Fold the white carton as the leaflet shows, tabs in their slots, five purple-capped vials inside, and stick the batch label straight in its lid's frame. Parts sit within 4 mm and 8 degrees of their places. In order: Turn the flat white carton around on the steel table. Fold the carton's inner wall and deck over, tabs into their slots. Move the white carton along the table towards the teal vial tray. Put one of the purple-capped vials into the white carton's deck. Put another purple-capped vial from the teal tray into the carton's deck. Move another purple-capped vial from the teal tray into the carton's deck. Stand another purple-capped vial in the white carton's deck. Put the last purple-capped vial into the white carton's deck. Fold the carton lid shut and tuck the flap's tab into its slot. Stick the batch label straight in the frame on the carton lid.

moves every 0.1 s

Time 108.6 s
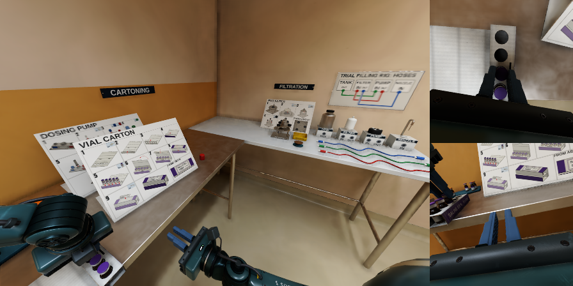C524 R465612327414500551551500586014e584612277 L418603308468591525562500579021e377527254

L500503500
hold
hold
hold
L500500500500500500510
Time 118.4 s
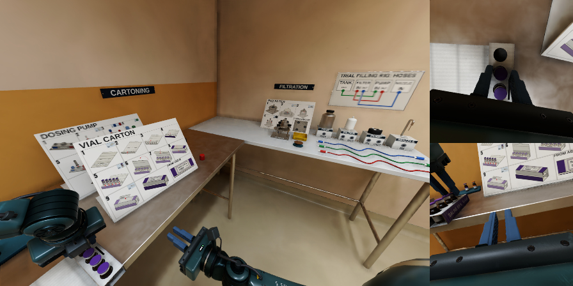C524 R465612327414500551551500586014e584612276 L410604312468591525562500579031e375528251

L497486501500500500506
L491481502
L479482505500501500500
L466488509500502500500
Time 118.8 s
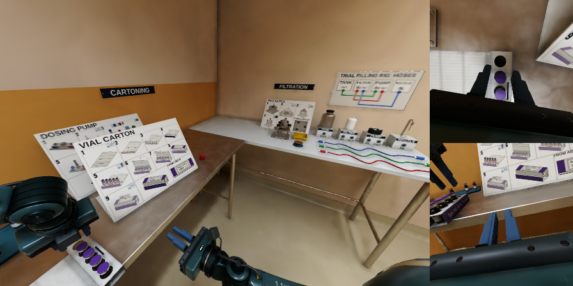C524 R465612327414500551551500586014e584612276 L406596313468591525562500578037e374525247

L455494512500503500500
L449498513500503500500
L447500514500503500500e493506483
L447500514501504500500e495505486
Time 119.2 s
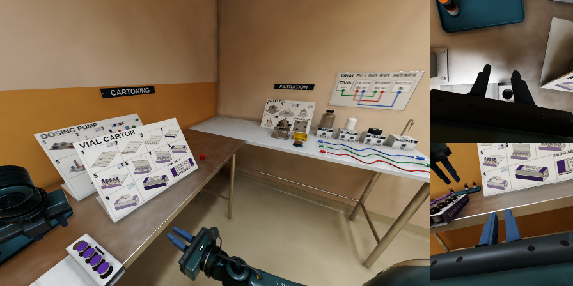C524 R465612327414500551551500586014e584612276 L385595319470592526565500576037e370528239

L446499514501504501500e496506490
L447500514500503501500e498506497
L446500515500503500500e499506501
L446500515500503500500e501504506
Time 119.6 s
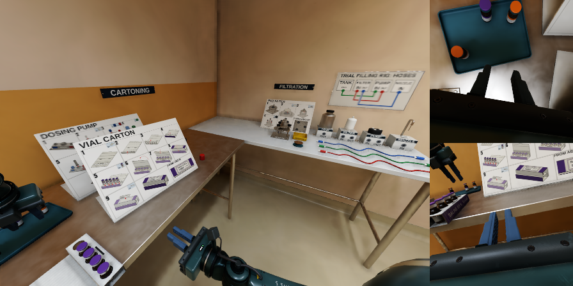C524 R465612327414500551551500586014e584612276 L361595325471592528569500572037e369531237

L448500514501504501500
L450500514501504501500
L459500511
L471500508500502500500
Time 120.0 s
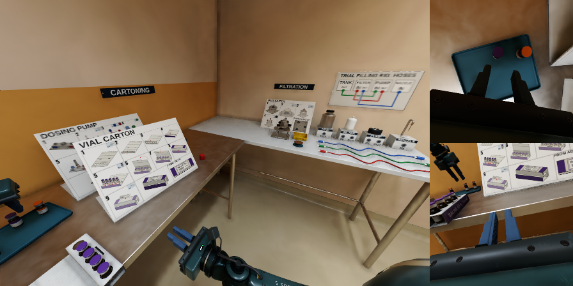C524 R465612327414500551551500586014e584612277 L340595331472591529572500569037e370533242

L484500505
hold
hold
hold
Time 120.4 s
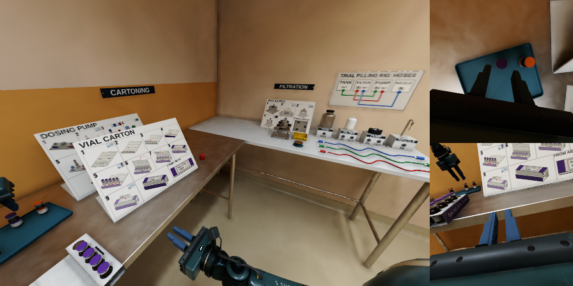C524 R465611327414500551551500586014e584612277 L336595332473592530573500568037e371534244

hold
L498503502
L495506505
L494511507
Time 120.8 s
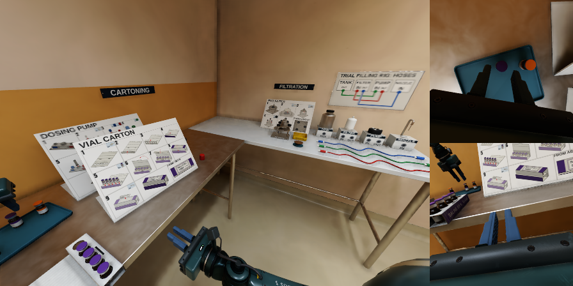C524 R465612327414500551551500586014e584612277 L335597333473591530573500568037e371535245

L494513508
L495514506
L497512503
L499509501
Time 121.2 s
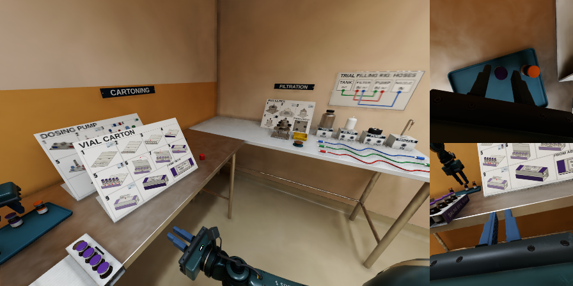C524 R465612327414500551551500586014e584612277 L333603335473591530573500568037e372538249

L500505500
L500503500
hold
hold
L500499500500500500481
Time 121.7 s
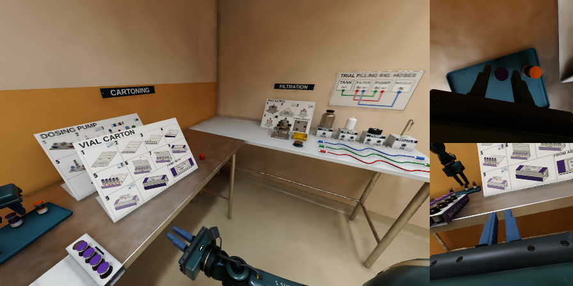C524 R465611327414500551551500586014e584612277 L333604335473591530573500568037e372539249

hold
L500500500
hold
hold
hold
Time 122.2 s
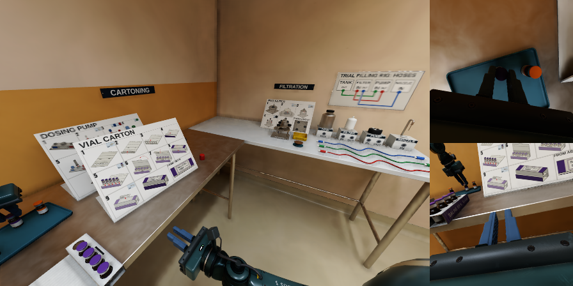C524 R465611327414500551551500586014e584612277 L333604335473591530573500568021e372539249

L500493500500500500497e501493499
L501485500
L503474499
L505468498
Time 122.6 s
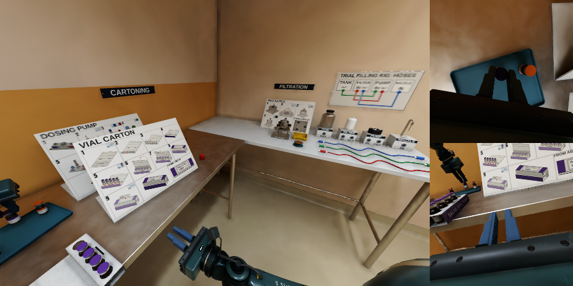C524 R465612327414500551551500586014e584612276 L333598335473591530573500568021e372535248

L515470495500499500500
L528478493500498500500
L540489489500497500500
L547496487499496500500e497489484
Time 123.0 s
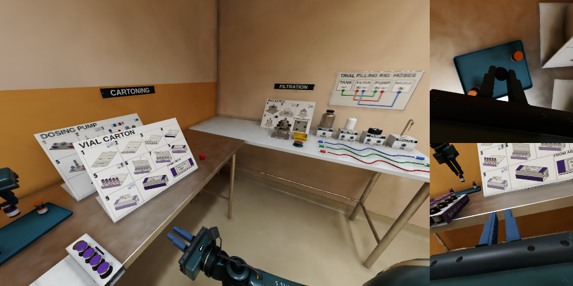C524 R465612327414500551551500586014e584612276 L345588332472591529571500570021e371530242

L551500486499496500500e498491486
L552501486500497500500e499493491
L552502485500497499500e500494494
L552500486500496499500
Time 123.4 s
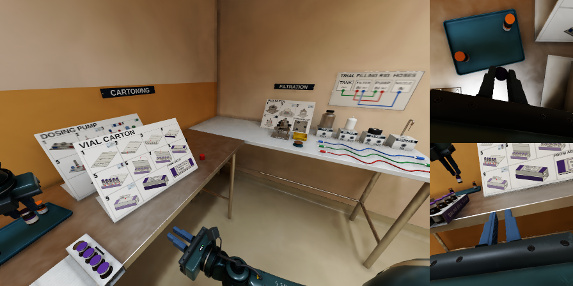C524 R465612327414500551551500586014e584612276 L367588326470591528568500574021e370527237

L553500486499496500500
L552501487499496500500
L550502487500497499500
L546504488500497499500e507491513
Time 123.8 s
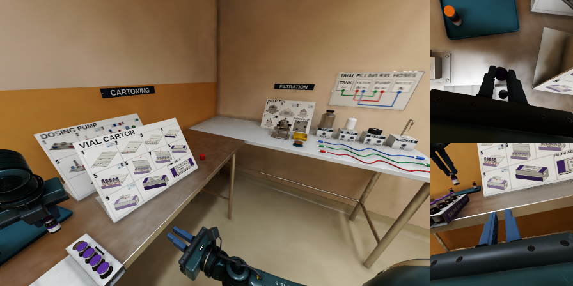C524 R465612327414500551551500586014e584612276 L389588320468591526563500577021e372524240

L537509490
L530513493499498500500
L518514495
L509511497500500499500
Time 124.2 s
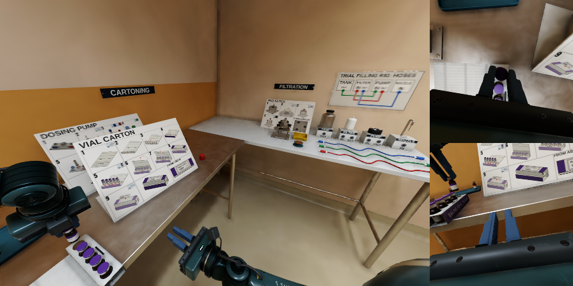C524 R465612327414500551551500586014e584612276 L402592316467591525561500579021e374523246

L503506499
hold
hold
L500500500
L500502500
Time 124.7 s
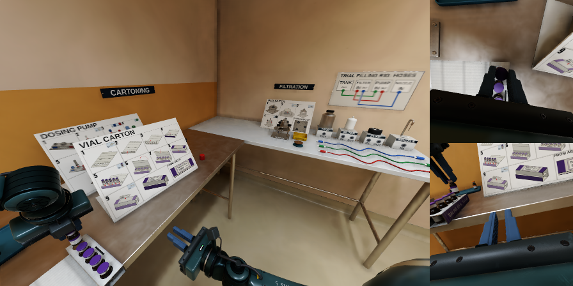C524 R465612327414500551551500586014e584612276 L403594316468591525561500579021e374523246

L500504499
L499505499
L499505499
L500505500
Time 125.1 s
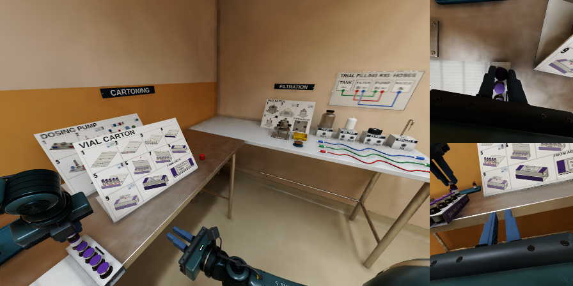C524 R465612327414500551551500586014e584612276 L402596316468591525561500579021e374524246

L500505500
L500505500
L500505500
L500505500
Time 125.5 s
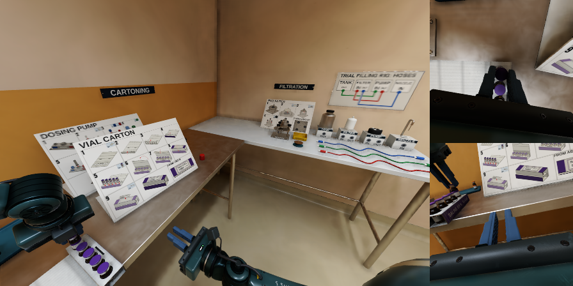C524 R465612327414500551551500586014e584612276 L403598316468591525561500579021e374525247

L500505500
L500505500
L500505500
L500505500
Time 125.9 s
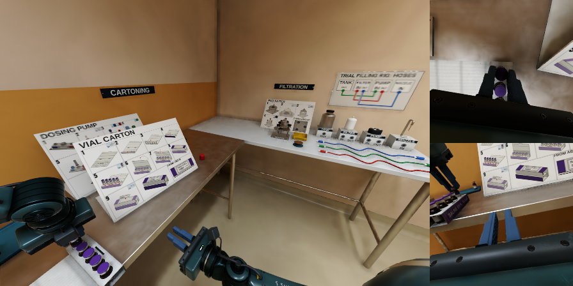C524 R465612327414500551551500586014e584612276 L402600316468591525561500579021e374526248

L500505500
L500505500
L500505500
L500505500
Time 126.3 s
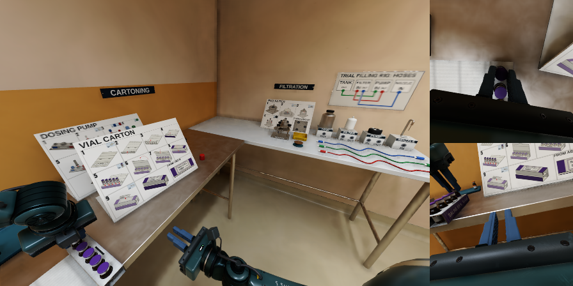C524 R465612327414500551551500586014e584612276 L403602316468591525561500579021e374527248

L500505500
hold
hold
hold
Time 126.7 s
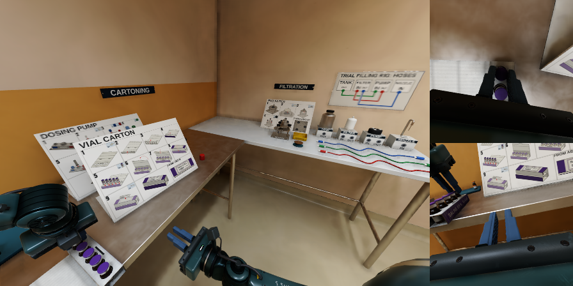C524 R465612327414500551551500586014e584612276 L403604316468591525561500579021e374528249

R506500497 L500500500500500500510
R514500494 L500499500
R525500489 L500496500
R534500486 L500491500e501493498
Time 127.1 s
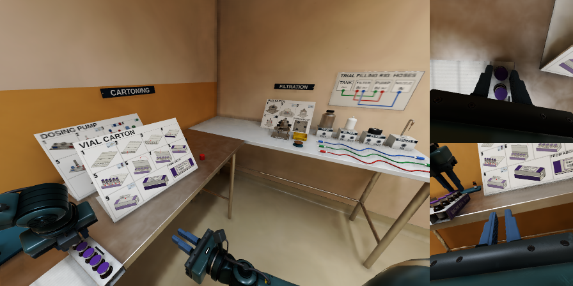C524 R471612324414500551551500586014e589611272 L403603316468592525561500579031e374528248

R538501484 L500483499
R537501484 L500476499
R528500487 L500472500
R517500492 L500471500
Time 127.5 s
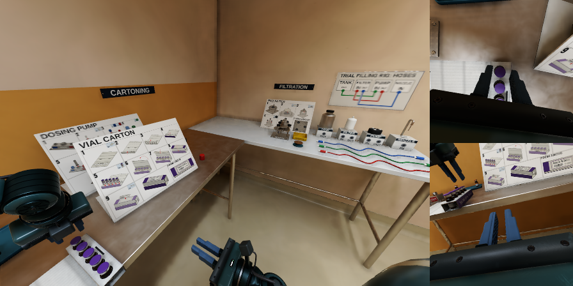C524 R486612318414500551551500586014e599608254 L402594316468592525561500579031e374523246

R508500497 L500476500
L500484500
L500492501
hold
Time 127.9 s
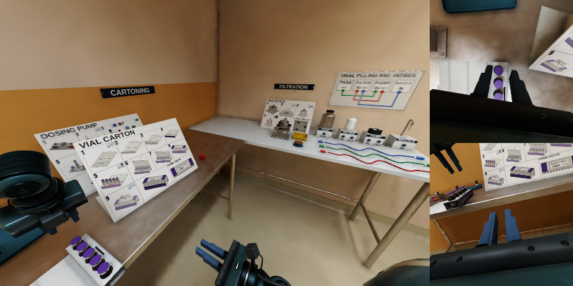C524 R488612317414500551551500586014e599608249 L403586316468592525561500579031e374521244

L500500500
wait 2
B500499504
B500496510
B499493518
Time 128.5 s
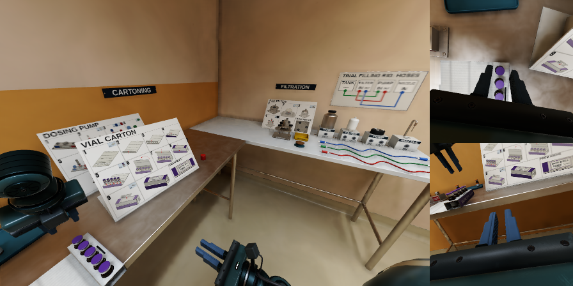C524 R488612317414500551551500586014e599608249 L403586316468592525561500579031e374521244

B499491526
B499488533
B499486540
B499483546
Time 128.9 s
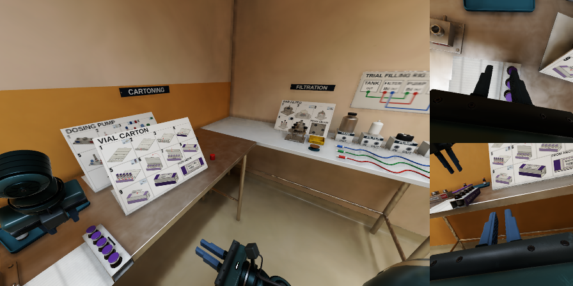C524 R488612317414500551551500586014e599608249 L403586316468592525561500579031e374521244

B499481552
B499479558
B499477564
B499476568
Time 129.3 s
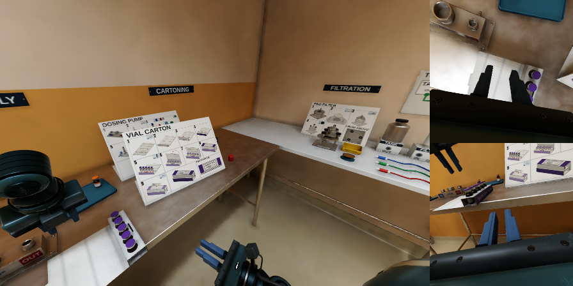C524 R488612317414500551551500586014e599608249 L403586316468592525561500579031e374521244

B499474572
B499473575
B499471580
B499471581
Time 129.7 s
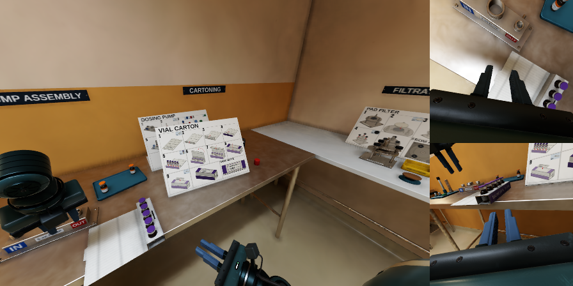C524 R488612317414500551551500586014e599608249 L403586316468592525561500579031e374521244

B499470583
B499470584
B499470583
B499470584
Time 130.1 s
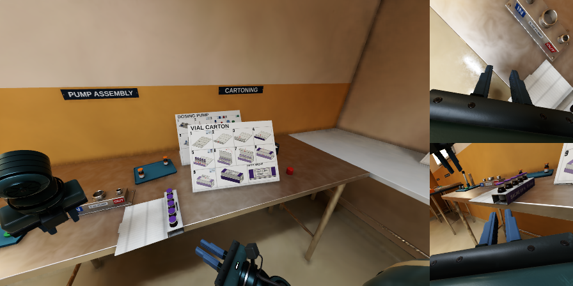C524 R488612317414500551551500586014e599608249 L403586316468592525561500579031e374521244

B499471582
B499471580
B499472577
B499473574
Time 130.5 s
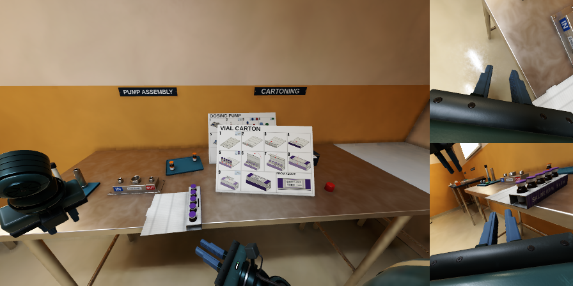C524 R488612317414500551551500586014e599608249 L402586316468592525561500579031e374521244

B499475571
B499477566
B499478560
B499480556
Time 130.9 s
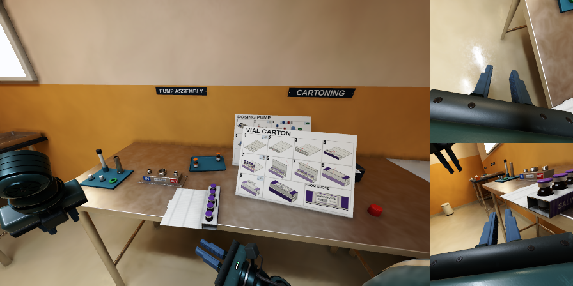C524 R488612317414500551551500586014e599608249 L403586316468592525561500579031e374521244

B499482550
B499484544
B499487537
B499490530
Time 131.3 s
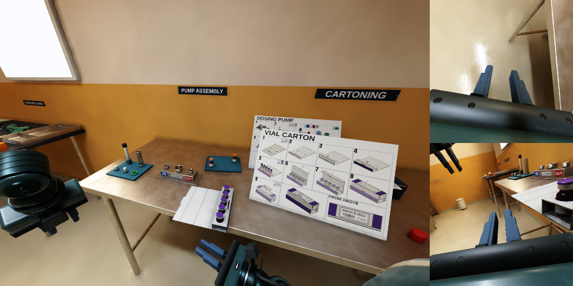C524 R488612317414500551551500586014e599608249 L402586316468592525561500579031e374521244

B499492522
B499494515
B500497508
hold
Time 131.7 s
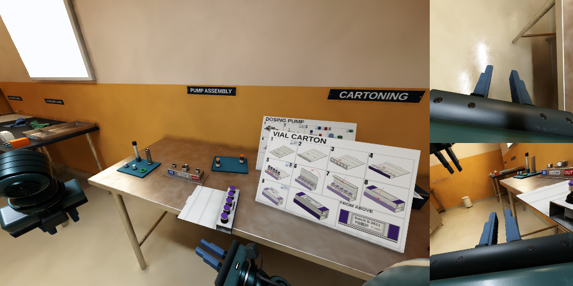C524 R488612317414500551551500586014e599608249 L402586316468591525561500579031e374521244

hold
hold
R500500500499500501486 L502500500500499499497
R500498501494500503500 L508503501500495496500
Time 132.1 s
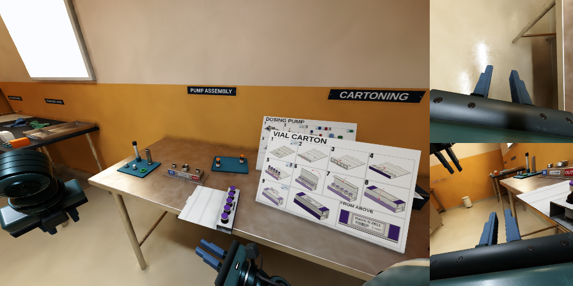C524 R488612317414499551551501586011e599608249 L403586316469592525561499579031e374521244

R500496502487500506500 L516506503500490492500
R501493503477499511500 L528508506502481485500
R501491504467498515500 L538510508505473478500
R501489504461498517500 L541510508507467474500e501509509
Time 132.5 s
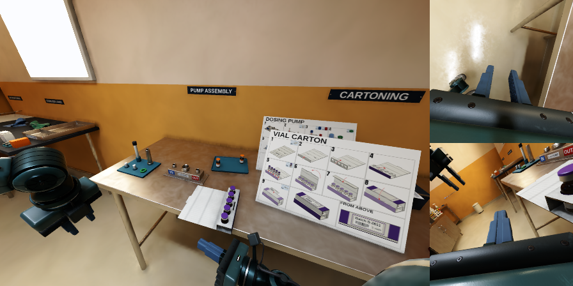C524 R488609318413503550547536580000e604603259 L414589318483596521536486592028e376523250

R502488505458499517500 L538507508509465473500e498508502
R502487505457499516500 L534505509510464472500e495509496
R502488506456499514500 L531503509511464472500
R502489507455500511500 L529503509510465472500
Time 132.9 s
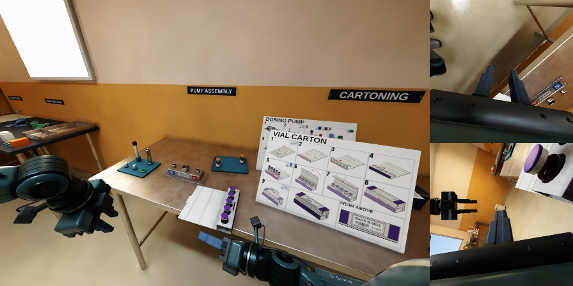C524 R489604320411512545531586540000e609594273 L429592321508594533475470592028e374527250

R503488507454500509500 L528503509510465471500
R504489508455500507500 L525503509509466470500
R504489508457501505500 L524502509508468469500
R504490508462502502500 L521502509507471471500
